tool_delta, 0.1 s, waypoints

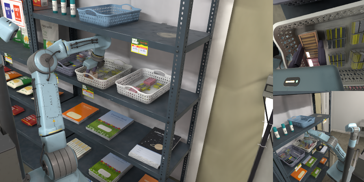R -206 533 1251, -28 94 19, 54 -1 84, 39. Base. Camera 574, 2 45 89, 100 -5 0

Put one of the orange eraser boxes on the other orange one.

R500500501500501500510 B500501500
